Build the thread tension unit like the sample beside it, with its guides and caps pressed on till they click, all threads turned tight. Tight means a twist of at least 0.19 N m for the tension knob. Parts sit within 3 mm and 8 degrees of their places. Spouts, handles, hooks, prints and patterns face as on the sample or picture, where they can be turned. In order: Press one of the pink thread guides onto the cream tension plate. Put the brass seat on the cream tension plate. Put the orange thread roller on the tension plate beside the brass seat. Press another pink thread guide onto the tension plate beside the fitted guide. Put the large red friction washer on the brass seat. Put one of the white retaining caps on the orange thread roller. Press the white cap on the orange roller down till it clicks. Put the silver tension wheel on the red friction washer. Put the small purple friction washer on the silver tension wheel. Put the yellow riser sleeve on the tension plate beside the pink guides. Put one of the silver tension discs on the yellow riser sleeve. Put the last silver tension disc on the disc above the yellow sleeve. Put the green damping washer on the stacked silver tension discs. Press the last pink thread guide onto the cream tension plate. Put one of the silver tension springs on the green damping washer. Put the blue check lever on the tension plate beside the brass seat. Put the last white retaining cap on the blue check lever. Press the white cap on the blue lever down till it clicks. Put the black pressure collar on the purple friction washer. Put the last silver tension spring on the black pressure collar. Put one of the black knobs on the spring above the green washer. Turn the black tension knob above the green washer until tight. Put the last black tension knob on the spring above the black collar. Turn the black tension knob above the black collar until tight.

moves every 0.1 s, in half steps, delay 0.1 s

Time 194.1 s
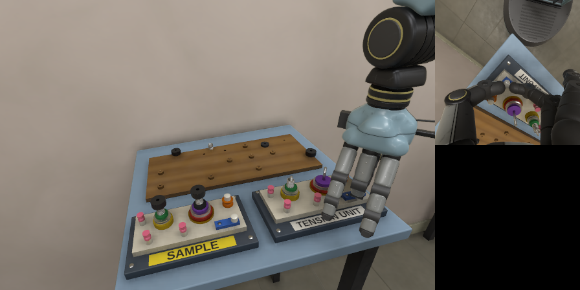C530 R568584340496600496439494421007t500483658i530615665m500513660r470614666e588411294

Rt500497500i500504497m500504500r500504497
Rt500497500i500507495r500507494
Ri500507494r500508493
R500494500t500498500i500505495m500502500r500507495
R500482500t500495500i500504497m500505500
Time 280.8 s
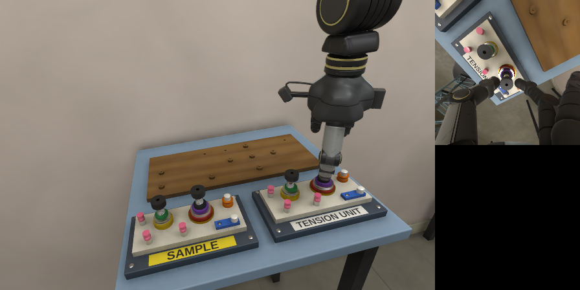C530 R552572347500600500530500596030t500472676i530623658m500525678r470621660e574407285

R500500500500404500500r500503497e528502506
R500500500500404500500
R502500500500406498500r500503497
R502500500500406498500r500503497
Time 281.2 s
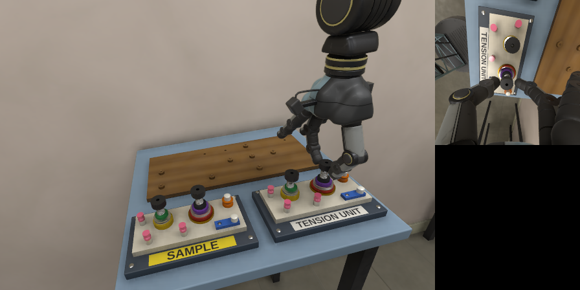C530 R552572347500600500461500592030t500472676i530623658m500525678r470619662e579408286

R500500500500404500500r500503497
R500500500500402500500r500503497e533504511
R500500498500402500500r500503497
R500500500500400500500
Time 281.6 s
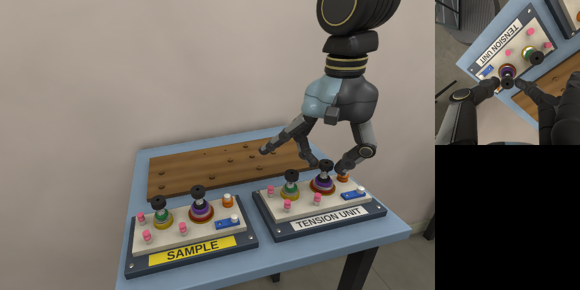C530 R552572347500600500411500545030t500472676i530623658m500525678r470617664e584408288

R500500500500400500500r500505496
R502500500500400498500
R502500500500402498500
R500500500500400500500r500505496
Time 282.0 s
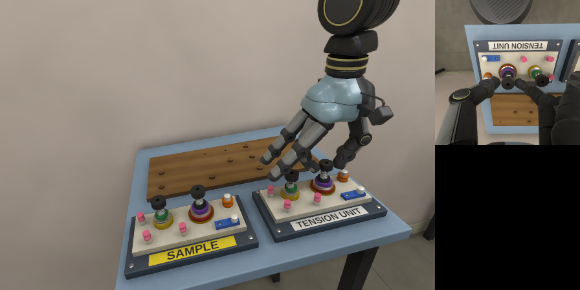C530 R552571347500600500403500475030t500472676i530623658m500525678r470619662e590409290

R500500500498398500500r500505496e545512516
R500500500498396498500
R500502502500396500500
R500500500500396500500r500502498
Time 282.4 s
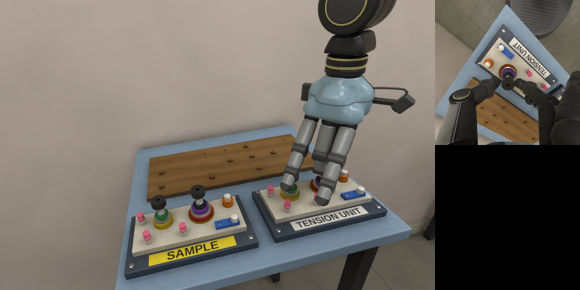C530 R552571347500600500446500416030t500472676i530623658m500525678r470623658e599412293

R502500500500396500500e557520519
R500500500500396500500
R500502500500396500500
R500502498500398500500t500501500r500502498
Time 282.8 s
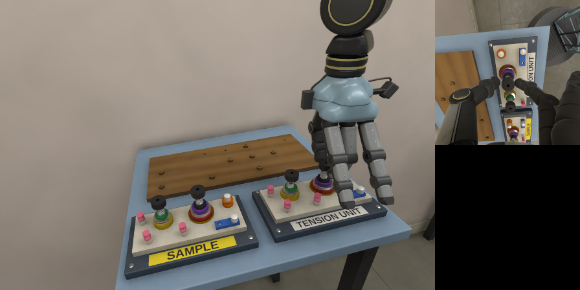C530 R552571347500600500519500402030t500472676i530623658m500525678r470623659e610416297

R500502500500410500500t500505500m500496500e572542530
R500500500500428500500t500508500m500493500e585554536
R500500500500458500500t500511500m500490500e568546528
R500500500500484500500t500501500m500499500
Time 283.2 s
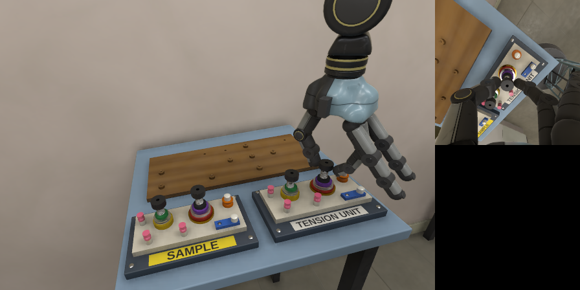C530 R552572347500600500575500433024t500476676i530623658m500522678r470622659e625424303

Rt500503498i500499500m500496498r500501499
Ri500496503m500495497r500497502
Rt500506498i500495504m500492498r500496503
R500500498500516500500i500498502r500497503
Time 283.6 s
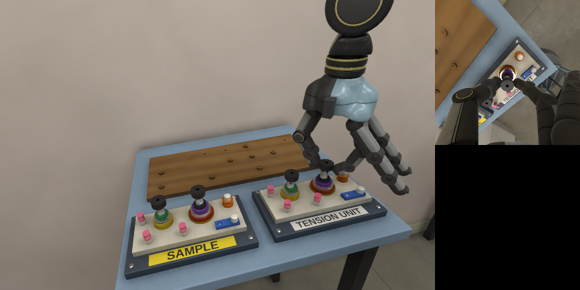C530 R552572347500600500579500439022t500476676i530619662m500522678r470620661e629427304

R500500498500540500500
R500500500500568500500i500501499r500501499
R500500500500588500500
R498500500500602500500r500498501
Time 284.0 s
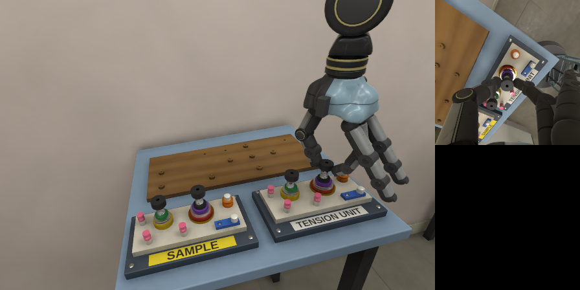C530 R552572347500600500560500420021t500477676i530615665m500521679r470616664e624423302

R498498500500608500500r500497502
R500498500502608500500r500496503
R500500502502606500500r500495503
R498500502500604500500
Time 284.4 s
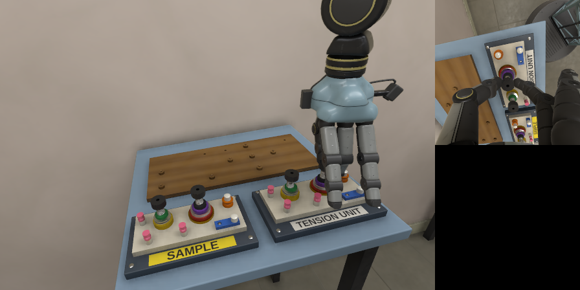C530 R552572347500600500489500401021t500478676i530612668m500522679r470613666e610416297

R498498502500604502500
R500498502500604500500m500492497r500498501e457484484
R500498502502604500500
R500500502500602500500
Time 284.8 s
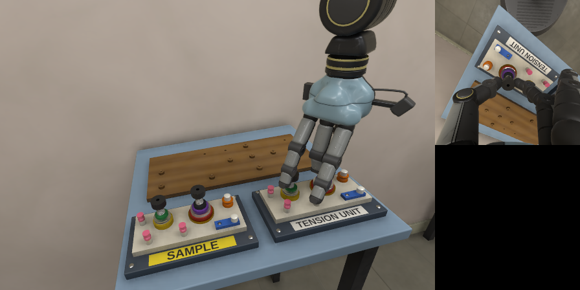C530 R552572347500600500424500436021t500478676i530611668m500522679r470609669e599412293

R500498502500602500500
R500498502500600500500
R500498502500600500500
R500498502500600500500
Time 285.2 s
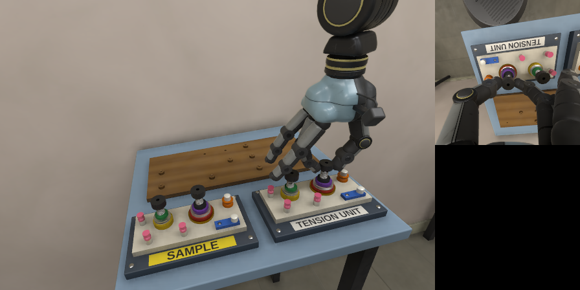C530 R552572347500600500400500504021t500478676i530611668m500522679r470608669e591409290

R500498502500598500500
R500498502502598500500e477496490
R500498500502600500500
R500500500500600500500
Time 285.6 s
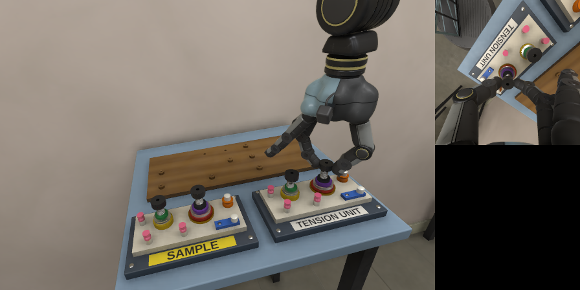C530 R552572347500600500428500569021t500477676i530611668m500521678r470608669e584408288

R500500502500598502500
R500498502500598502500
R500498500500596500500
R498500500500596500500
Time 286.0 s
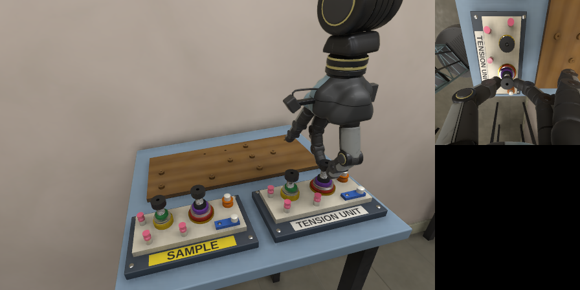C530 R552572347500600500491500600021t500476677i530611668m500520678r470608669e579408286

R498498502500594500500
R500498502500594500500
R500500502500594500500
R500500502500596500500
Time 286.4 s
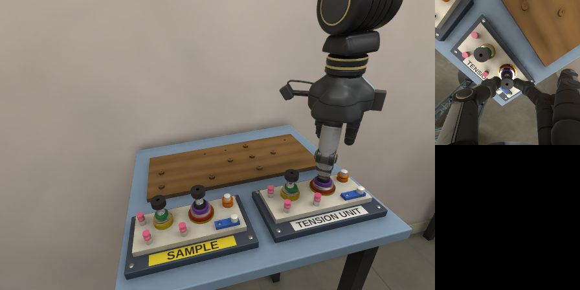C530 R552572347500600500557500582021t500476677i530611668m500520678r470608669e574407285

R500498502500596500500e484500495
R498498502500596500500
R500500502500594500500
R500500502500594500500
